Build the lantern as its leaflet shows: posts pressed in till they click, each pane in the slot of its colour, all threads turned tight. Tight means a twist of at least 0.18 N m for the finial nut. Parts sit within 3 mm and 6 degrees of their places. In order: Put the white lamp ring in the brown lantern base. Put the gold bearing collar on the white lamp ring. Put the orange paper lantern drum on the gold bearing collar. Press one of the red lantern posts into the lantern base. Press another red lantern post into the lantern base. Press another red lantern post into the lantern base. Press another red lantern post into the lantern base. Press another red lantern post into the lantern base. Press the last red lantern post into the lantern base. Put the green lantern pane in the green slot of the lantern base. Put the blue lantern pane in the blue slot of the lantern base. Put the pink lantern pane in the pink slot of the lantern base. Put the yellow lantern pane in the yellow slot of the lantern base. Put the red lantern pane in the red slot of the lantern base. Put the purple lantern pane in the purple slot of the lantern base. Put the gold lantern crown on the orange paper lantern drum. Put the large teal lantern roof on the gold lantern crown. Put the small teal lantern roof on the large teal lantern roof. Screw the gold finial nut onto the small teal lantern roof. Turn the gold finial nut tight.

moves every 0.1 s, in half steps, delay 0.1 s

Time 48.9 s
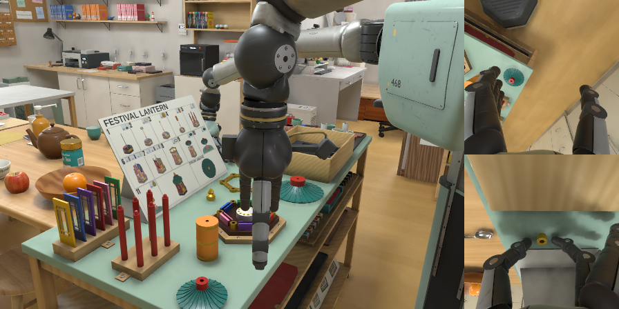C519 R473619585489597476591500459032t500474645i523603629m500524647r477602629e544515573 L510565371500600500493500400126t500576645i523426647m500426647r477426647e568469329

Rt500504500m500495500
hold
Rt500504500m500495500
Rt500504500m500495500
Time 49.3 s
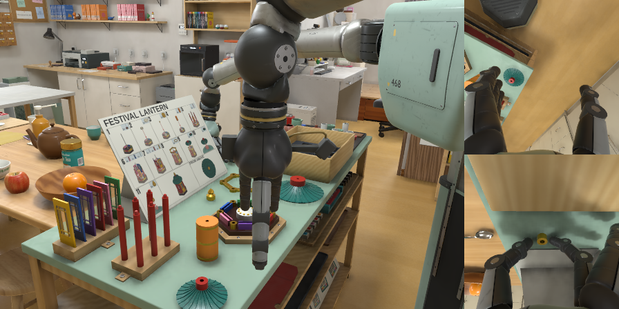C519 R473619586489597476591500459025t500477645i523603629m500520647r477602629e544515573 L510565371500600500493500400126t500576645i523426647m500426647r477426647e567469329

Rt500504500m500495500
Rt500504500m500495500
Rt500504500m500495500
Rt500504500m500495500
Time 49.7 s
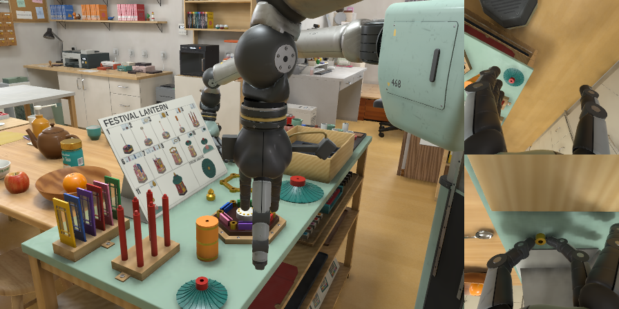C519 R473619586489597476591500459017t500480645i523603629m500514647r477602629e544515574 L510565371500600500493500400126t500576645i523426647m500426647r477426647e567469329

Rt500501500m500499499
Rt500503499i500498502m500494498r500499501
Rt500506497i500494505m500490495r500494505
Rt500507497m500489495
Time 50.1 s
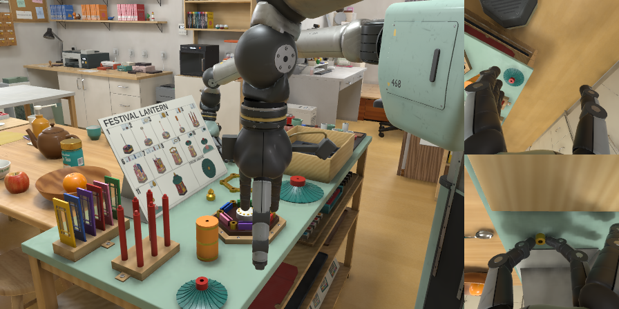C519 R473619586489597476591500459014t500481645i523602629m500513647r477602630e544515574 L510565371500600500493500400126t500576645i523426647m500426647r477426647e567469329

Rt500508498i500494505m500489496r500494505
Rt500506498i500494505m500491497r500494505
Rt500503499i500494505m500495498r500493505
Ri500494504m500496499r500493505
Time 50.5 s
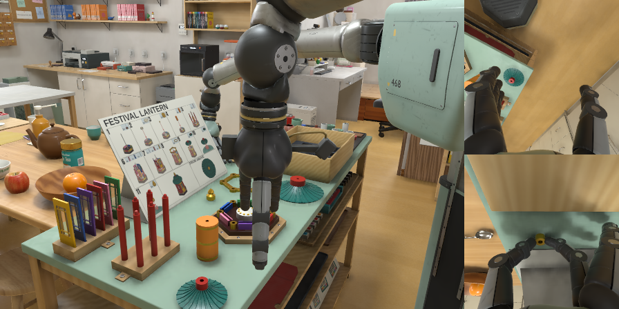C519 R473619586489597476591500459012t500482644i523596635m500512646r477596635e544515574 L510565371500600500493500400126t500576645i523426647m500426647r477426647e567469329

R502492498i500499501r500498501
R502484498i500502499r500499501
R502480498i500501499m500495498
R504482497i500502498
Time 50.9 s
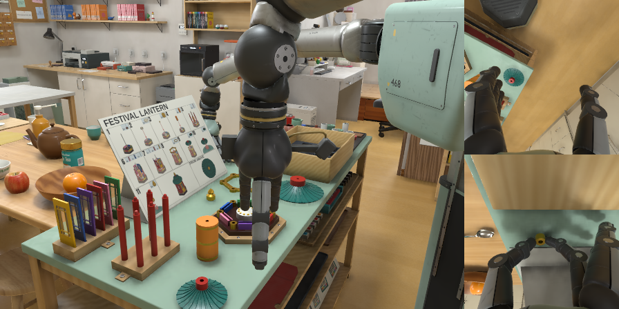C519 R473617586489597476591500459014t500482644i523594637m500513647r477591639e545514574 L510565371500600500493500400126t500576645i523426647m500426647r477426647e567469329

R502486498m500494498r500502498
Rr500504497
hold
Rt500503500r500499500
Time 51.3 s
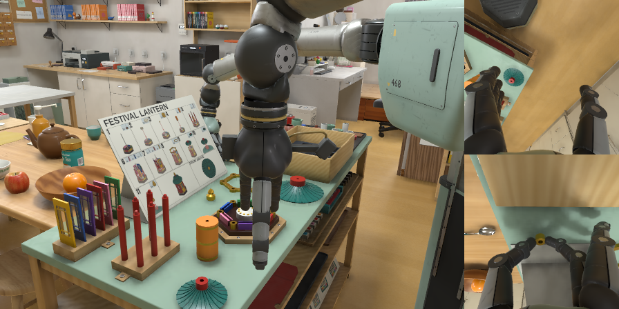C519 R473615586489597476591500459013t500482644i523590639m500513647r477593637e545513574 L510565371500600500493500400126t500576645i523426647m500426647r477426647e568469329

Rr500499500
R504494497
R506488497t500503499m500495498r500499501
R511474494500498502500
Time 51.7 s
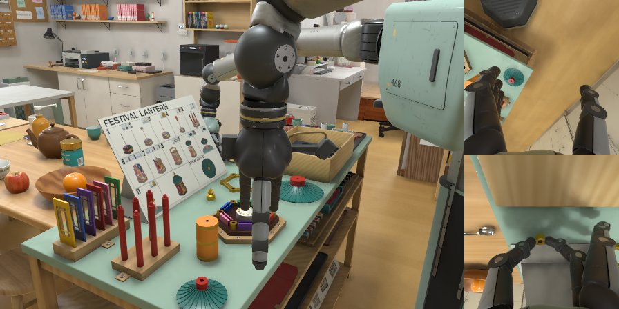C519 R473615585489597476591500459013t500481645i523590639m500513647r477592637e545513574 L510565371500600500493500400126t500576645i523426647m500426647r477426647e568469329

R521460491503496504500
R542446482505494507500
R560438469508494511500
R569430448508494515500
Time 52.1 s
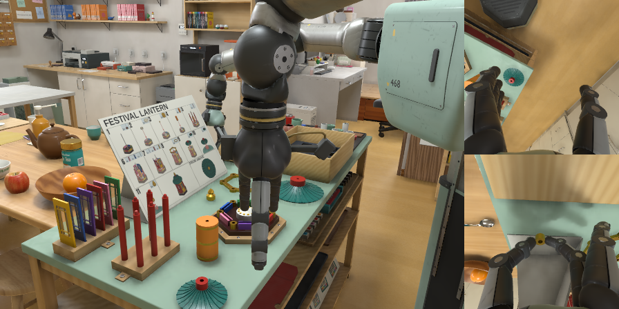C519 R477608584487597478592504462013t500481645i523590639m500513647r477591638e555508581 L510565371500600500493500400126t500576645i523426647m500426647r477426647e568469329

R569428428508496513500
R556428409505498507500t500504498m500493497r500499500
R540430397501500504500t500505498i500503498m500492497r500498501
R527434389496502501500t500506498i500502499m500491496r500496502
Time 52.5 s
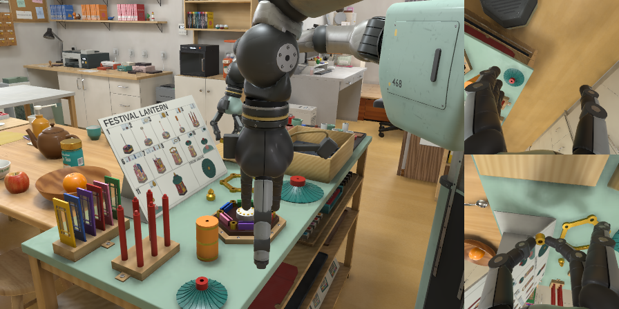C519 R493591568477596484592516464013t500482645i523590639m500512646r477590639e580510590 L510564371500600500493500400126t500576645i523426647m500426647r477426647e567469329

R520438386494502499500i500501500m500490496r500493504
R516440387494502499500t500507498i500499501m500489496r500493504
R514440385494502501500i500498501r500493504
R509440382i500498501r500494503
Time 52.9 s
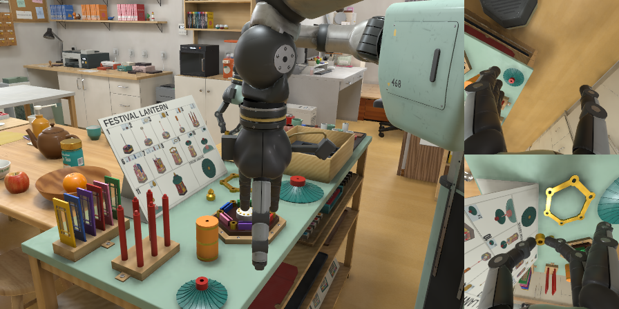C519 R497577544476595481591516462012t500482644i523591639m500512646r477583642e581509591 L510565371500600500493500400126t500576645i523426647m500426647r477426647e567469329

R507442382496502499500
R505444382494502499500i500496502e434460477
R504444382494500499500e427452472
R504442384493500497500i500495503r500499500e422446463
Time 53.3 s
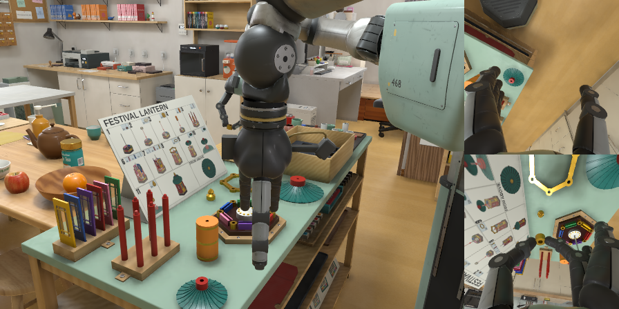C519 R499565518475595479590515460012t500482644i523587641m500512647r477579645e569503587 L510565371500600500493500400126t500576645i523426647m500426647r477426647e567469329

R508448384493500493500i500495503e418442451
R505452382495500491500e419424439
R506458386498500486500e417424425
R509466396500500486500e427436426
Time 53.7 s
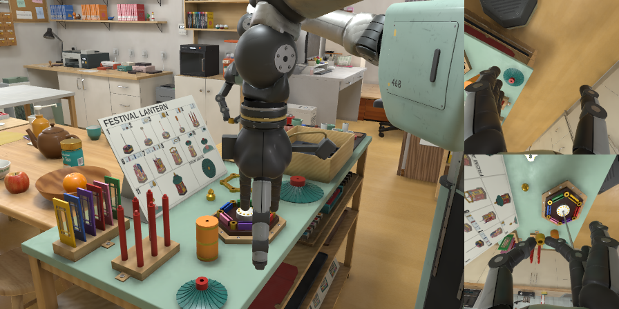C519 R500554493481595476591508459012t500482644i523582644m500512647r477578645e552489577 L510565371500600500493500400126t500576645i523426647m500426647r477426647e567469329

R515476407500500488500e442448430
R521486434499500492500e466458448
R526492458499500494500t500505498m500491496e484470470
R521496479m500492497
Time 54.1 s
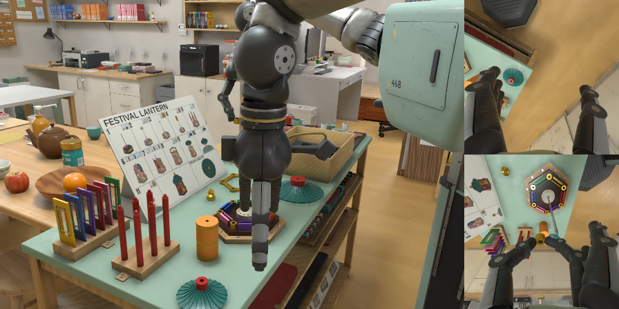C519 R504550476488597477591501459012t500482644i523582644m500512647r477578645e540476562 L510565370500600500493500400126t500576645i523426647m500426647r477426647e567469329

R513498492t500502499i500502498m500495498r500504499
Ri500504497r500507497
Ri500506496r500508496
Ri500506497r500507496
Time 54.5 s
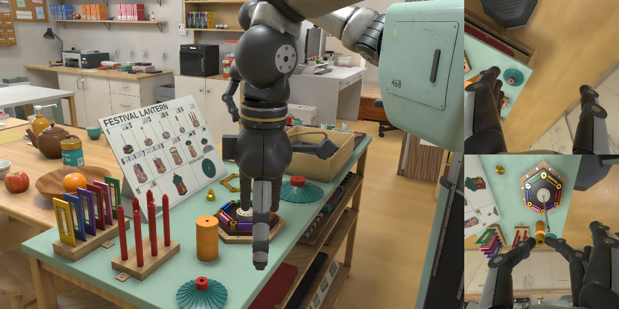C519 R507550473489597477591500459013t500481645i523583643m500512647r477581644e539474560 L510565371500600500493500400126t500576645i523426647m500426647r477426647e567469329

hold
hold
Ri500501499m500496498r500503498
R504500501
R502502502
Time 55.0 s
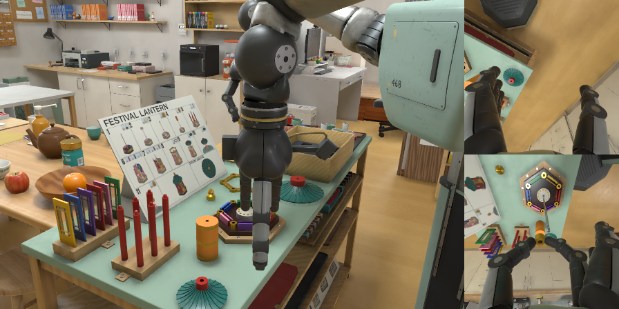C519 R507550473490597476591500459013t500481645i523589640m500512646r477588640e539474560 L510565370500600500493500400126t500576645i523426647m500426647r477426647e567469329

hold
hold
hold
R514498496
R523500493
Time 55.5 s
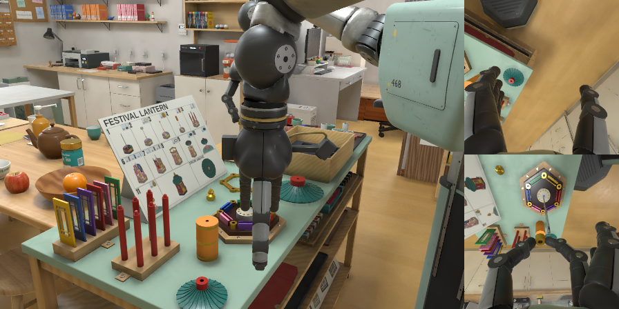C519 R506550473490597476591500459013t500481644i523589639m500513646r477590638e539475560 L510565370500600500493500400126t500576645i523426647m500426647r477426647e567469329

R521506493
R515512494
R508514497
R504514499500500498500
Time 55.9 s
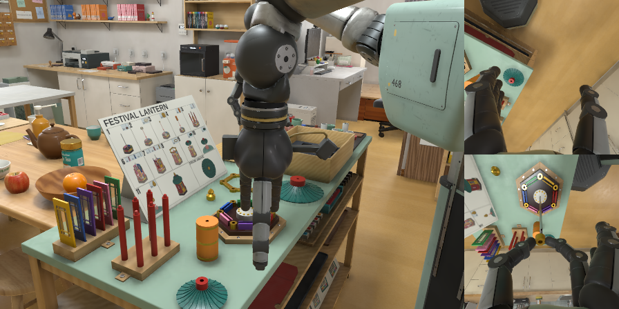C519 R510552472489597476591500459013t500481644i523589639m500513646r477590638e539475560 L510565370500600500493500400126t500576645i523426647m500426647r477426647e567469329

R502508502
R502502502
hold
hold
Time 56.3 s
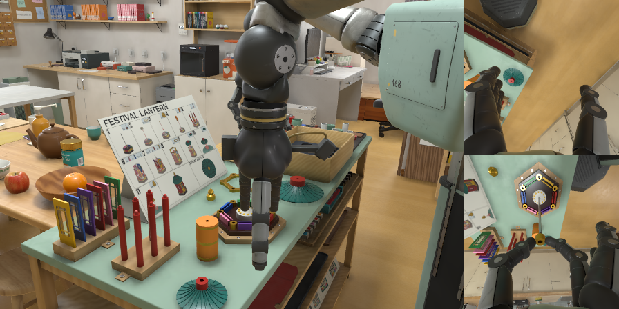C519 R510554472490597476591499459013t500481644i523589639m500513646r477590638e538476560 L510565370500600500493500400126t500576645i523426647m500426647r477426647e567469329

R502504500
R502512500500500502500
R502530502495500505500
R505550503485500508500
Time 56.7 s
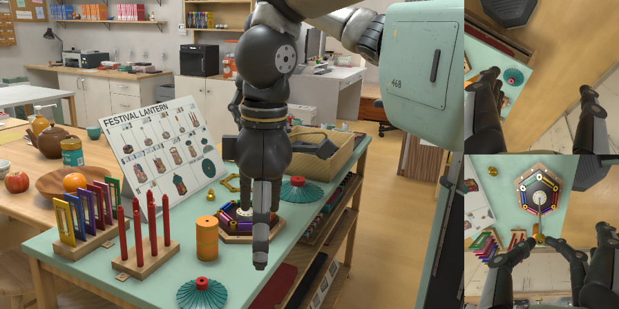C519 R510555472490597476591500459013t500481644i523589639m500513646r477590638e538477560 L510565370500600500493500400126t500576645i523426647m500426647r477426647e567469329

R505566505474500514500
R505574505466500517500t500504499m500495498
R505580505474500514500i500499501m500494498r500498501e542574553
R503580504485500508500t500505499i500497502m500492498r500496502e519552523
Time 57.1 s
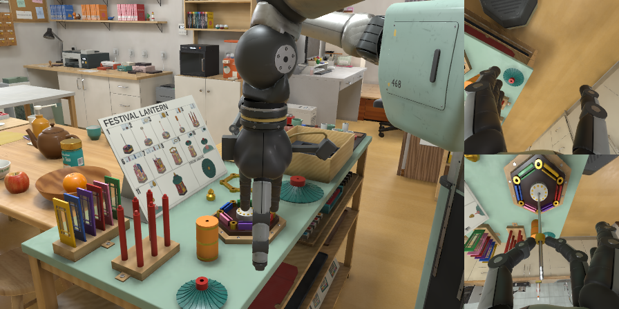C519 R510569472482590460591500459013t500482644i523589639m500513646r477590638e544492571 L510565370500600500493501400126t500576645i523426647m500426647r477426647e568469329

R500570498t500506498i500495503m500491497r500494503
R502560498i500494503m500490496r500494503
R502538500i500494503m500491496r500495503
R502520502t500503499i500497501m500495498
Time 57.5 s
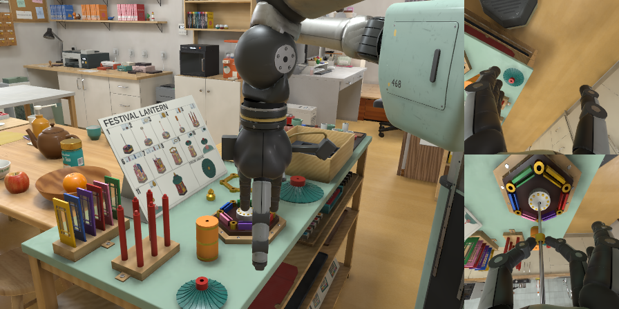C519 R510585472479587454591500459012t500482644i523585641m500512647r477585641e545500574 L510565370500600500493500400126t500576645i523426647m500426647r477426647e567469329

Ri500502499r500502499
Rt500502499i500505497r500505498
Ri500506497r500506497
R502498498i500505497
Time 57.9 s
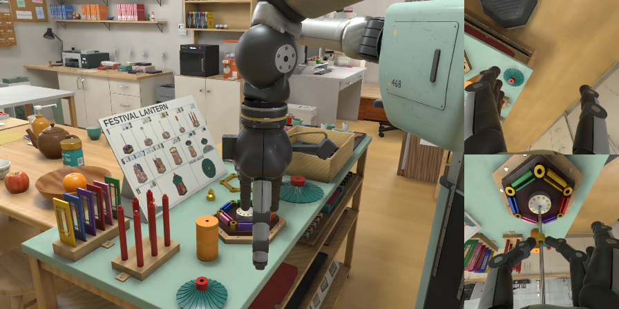C519 R510588473479587454591500459013t500482644i523584642m500513646r477584642e545502574 L510565371500600500493500400126t500576645i523426647m500426647r477426647e567469329

hold
Ri500502499r500502499
R502500500
R504506499
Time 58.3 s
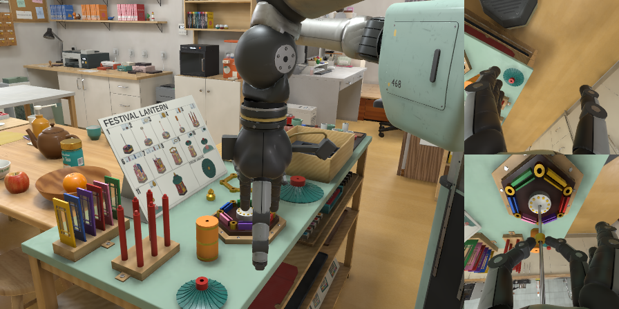C519 R510588472479587454591500459013t500482644i523589639m500513646r477589639e545502574 L510565371500600500493500400126t500576645i523426647m500426647r477426647e567469329

R504520499
R502540500
R502558502
R502568502e482526490
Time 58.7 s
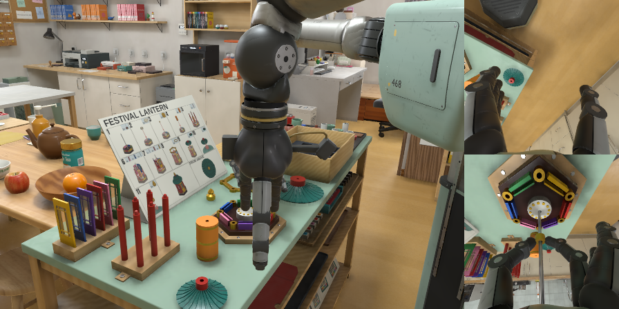C519 R510594472479587454591500459013t500482644i523590639m500513646r477590639e544504573 L510565370500600500493500400126t500576645i523426647m500426647r477426647e567469329

R502564500
R502548500t500504499m500494498
R504532501t500503499i500499501m500495498
R504516501i500499500
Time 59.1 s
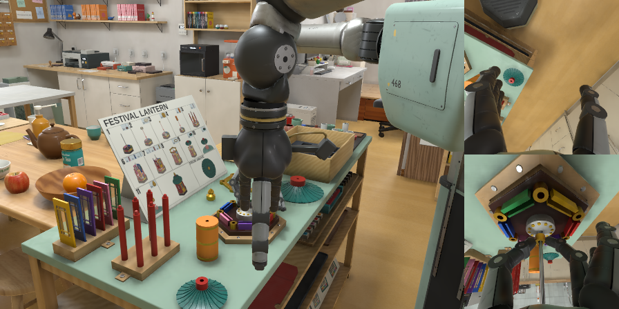C519 R510607472480587454591500459013t500482644i523590639m500513646r477590639e541510571 L510565371500600500493500400126t500576645i523426647m500426647r477426647e567469329

R502506500
Ri500501499
hold
Rt500504499i500500501m500494498
Rt500505499i500497502m500493498r500498501
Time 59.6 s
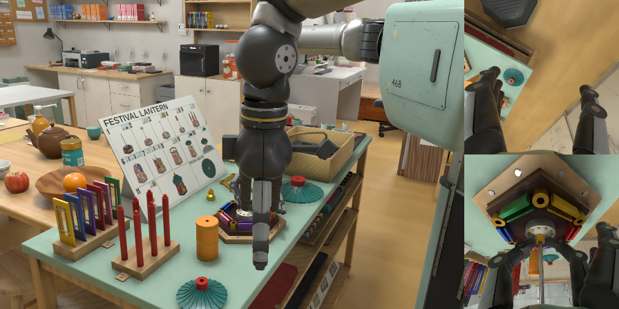C519 R510608472479586454591500459013t500482644i523590639m500512646r477590639e541511571 L510565370500600500493500400126t500576645i523426647m500426647r477426647e567469329

Rt500503499i500498501m500496499r500499500
R502500500500502500500t500499500i500500499m500500501r500501500
Rm500501500
R502500500t500499500r500501500
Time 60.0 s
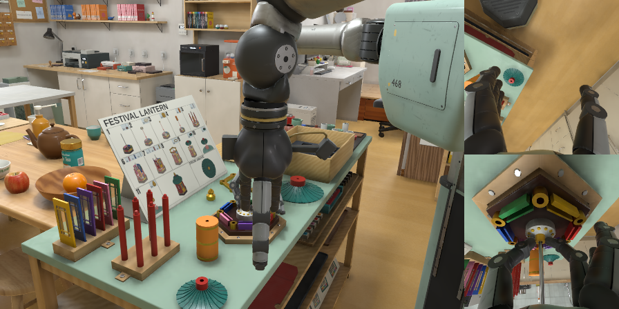C519 R510608472479586454591500458014t500481645i523588639m500513646r477590639e541511571 L510565371500600500493500400126t500576645i523426647m500426647r477426647e567469329

Rt500499500m500502500
Rt500498500m500502500
Rt500495500m500506500
Rm500506500
Rt500498500m500506500
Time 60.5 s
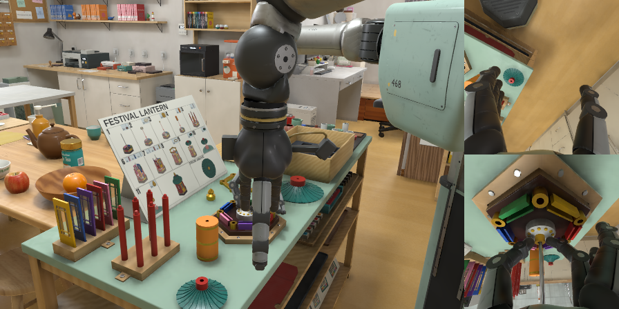C519 R510608472479586454591500458018t500479645i523589638m500515646r477590639e541511571 L510565371500600500493500400126t500576645i523426647m500426647r477426647e567469329

Ri500504498m500504500r500502498
Rt500501500i500508495r500504497
R502496500i500510493r500505496
R502494502i500508494r500512490
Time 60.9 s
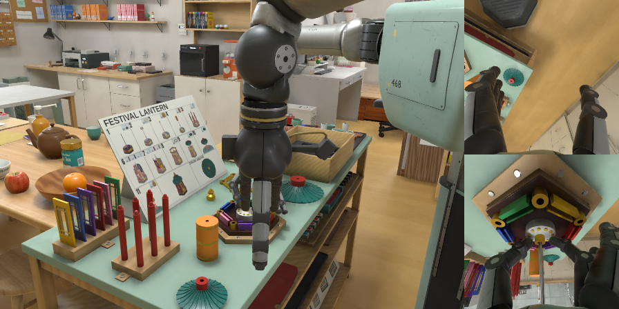C519 R510608472479586454591500458027t500476645i523594635m500521646r477590639e541511571 L510565371500600500493500400126t500576645i523426647m500426647r477426647e567469329

R505488505i500506495
R507480509
R508470515i500502498r500507494
R511460519
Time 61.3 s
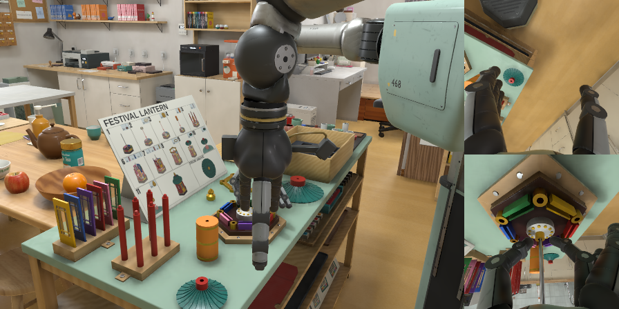C519 R511606473479586454591500458026t500477645i523601630m500521646r477596635e543510573 L510565370500600500493500400126t500576645i523426647m500426647r477426647e567469329

R511454523i500501499r500506495
R514446524r500503498
R508436517r500504496
R498424502502502498500r500502498e509466505
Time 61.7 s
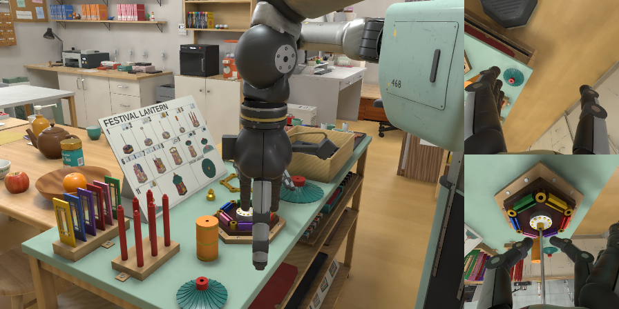C519 R513595479479586454591500458026t500477645i523602629m500521646r477601631e551507578 L510565371500600500493500400126t500576645i523426647m500426647r477426647e567469329

R486414484507504495500t500496500m500505500e468446476
R473412463517504492500t500492500m500508500
R462422447525504488500t500489500m500511500
R456442431532506483500t500488500m500512500
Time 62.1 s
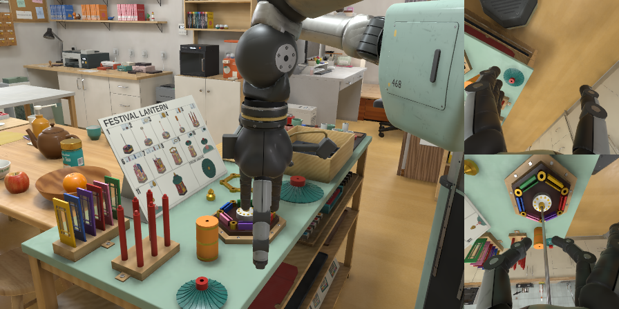C519 R510579476481589459590500456032t500474645i523602629m500525646r477602629e546497574 L510564371500600500493500400126t500576645i523426647m500426647r477426647e567469329

R455464422536506481500t500488500m500512500
R451486412536504483500t500490500
R449506408534504483500
R449534408526504486500
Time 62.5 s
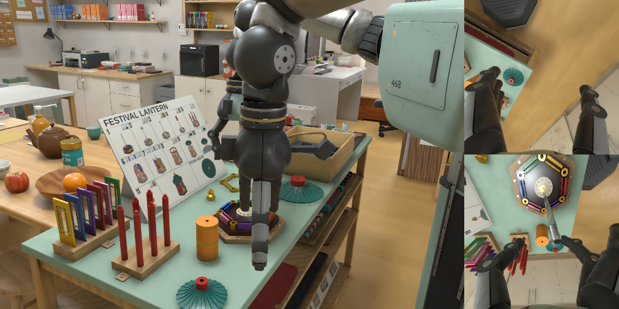C519 R499571457493599487588500453060t500461645i523602629m500538646r477603629e524481541 L510565370500600500493500400126t500576645i523426647m500426647r477426647e567469329

R449554412519502489500
R454564430511500494500
R462566449
R475556469
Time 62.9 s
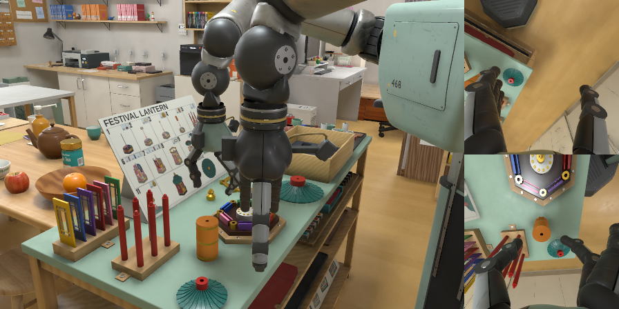C519 R489583440501600500587499451063t500458645i523602629m500539646r477603629e514485507 L510565370500600500493501400126t500576645i523426647m500426647r477426647e568469329

R488544486
R495526495
R500512500
R500504502
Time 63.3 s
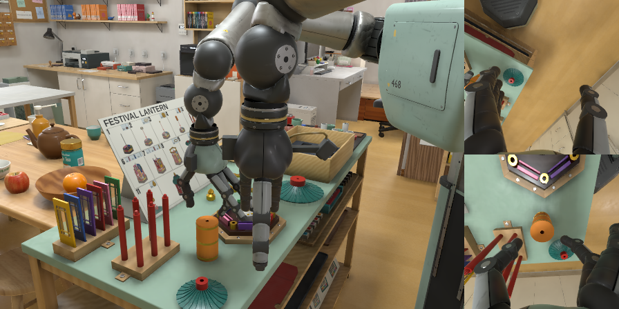C519 R486591436500600500587500451063t500458645i523602629m500539646r477603629e513491500 L510565370500600500493500400126t500576645i523426647m500426647r477426647e568469329

hold
hold
hold
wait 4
R503510504
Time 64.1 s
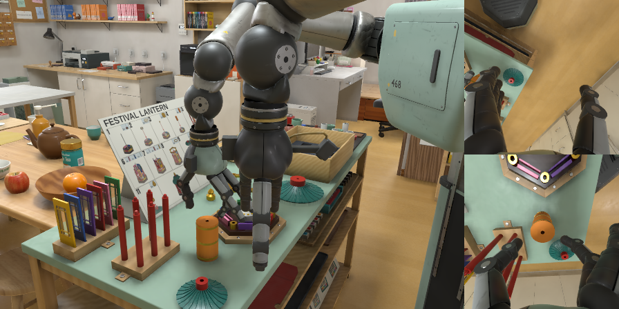C519 R486592436500600500587500451063t500458645i523602629m500539646r477603629e512492500 L510565370500600501493501400126t500576645i523426647m500426647r477426647e568469329

R505524503
R505536503
R504538501
R504532501
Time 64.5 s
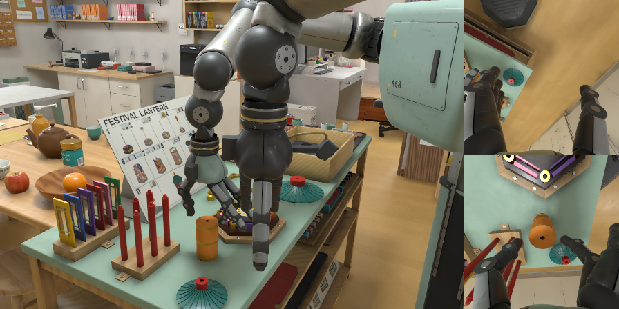C519 R486597436500600500587500451063t500458645i523602629m500539646r477603629e512495500 L510565370500600500493501400126t500576645i523426647m500426647r477426647e568469329

R504520501t500502500m500498500
R502510502t500505500m500495500
hold
Rt500505500m500495500
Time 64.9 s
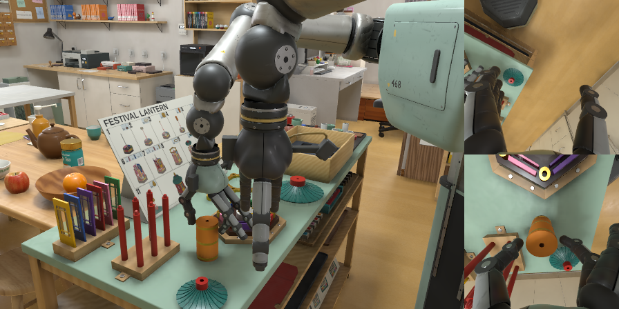C519 R487602436500600500587500451059t500460645i523602629m500537646r477603629e512498499 L510565370500600500493500400126t500576645i523426647m500426647r477426647e568469329

Rt500505500m500495500
Rt500505500
Rt500505500m500495500
Rt500505500m500496500
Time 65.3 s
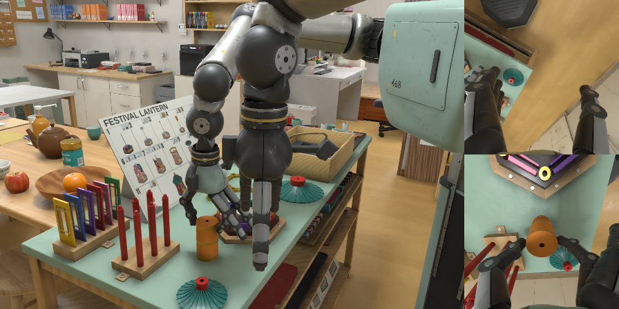C519 R487602436500600500587500451049t500466645i523602629m500532646r477603629e512498499 L510565370500600500493501400126t500576645i523426647m500426647r477426647e568469329

Rt500505500m500496500
Rt500503499i500500501m500495499
Rt500510498i500498502m500483496r500495504
Rt500517495i500494505m500473491r500494505
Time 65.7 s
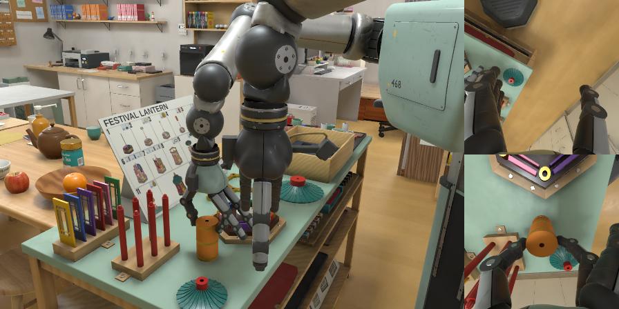C519 R486602436500600500587500451045t500468645i523603629m500531647r477603629e512498499 L510565370500600500493501400126t500576645i523426647m500426647r477426647e568469329

Rt500519494i500494505m500471490r500494505
R502496502t500521494i500494505m500471490r500494505
R502490502i500494505r500494505
R502480502i500493505r500493505
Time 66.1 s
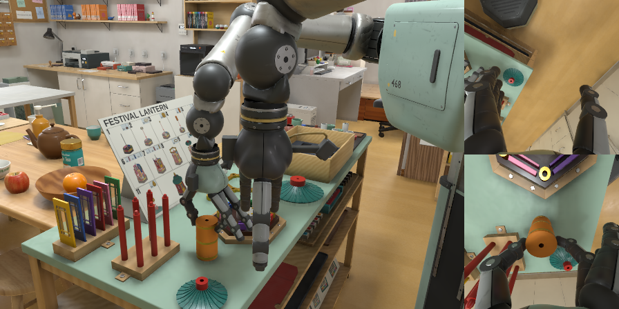C519 R487602436500600500587500451041t500469644i523596634m500528646r477595635e512498499 L510565370500600500493501400126t500576645i523426647m500426647r477426647e568469329

R503468504i500493505r500493504e503478493
R507448507500498500500i500493504r500495504
R512430512500492500500i500493504r500494504
R520412525500486500500i500493504r500493504
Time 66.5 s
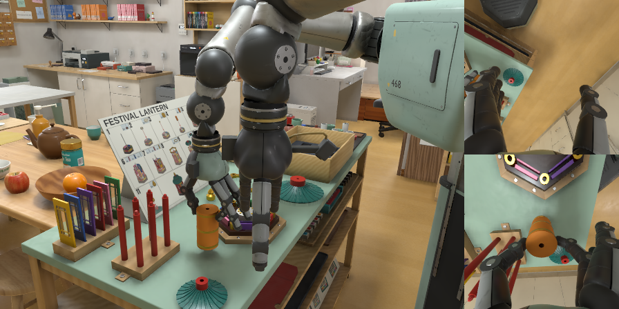C519 R487593437500600500588500452041t500470644i523588640m500528646r477588640e512493500 L510565370500600501493501400126t500576645i523426647m500426647r477426647e568469329

R527400537500482500500i500493504r500497502
R532390542500480500500e529414544
R534384544500478498500i500496502r500499500e538406543
R534382544500476498500r500501499e546408542
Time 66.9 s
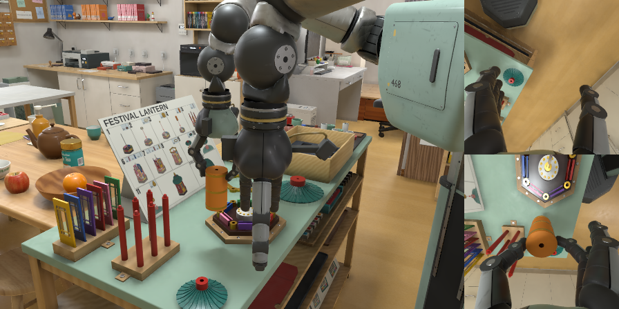C519 R493571445499600500594501465041t500470644i523581644m500528646r477585643e516478510 L510565370500600501493501400126t500576645i523426647m500426647r477426647e568469329

R534384544500476498500e554412539
R532386542500476498500i500499500r500498501e558420536
R532392540502478498500e563422529
R529408536502482498500e558436524
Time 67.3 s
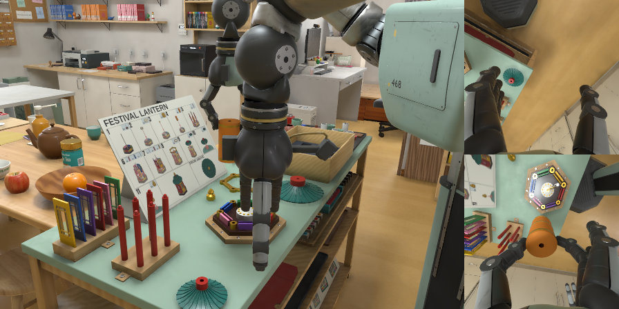C519 R500546454499600499598500483041t500470644i523579645m500528646r477583643e528459521 L510565370500600501493501400126t500576645i523426647m500426647r477426647e568469329

R527426535500486500500e546456526
R521454535500490500500
R517478532
R511492523500498498500
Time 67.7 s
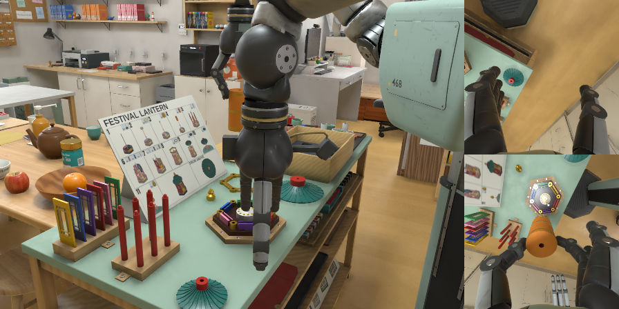C519 R504533461499600500600501492041t500470644i523579645m500528646r477581644e538448528 L510565370500600500493501400126t500576645i523426647m500426647r477426647e567469329

R508498513
hold
hold
R502498500
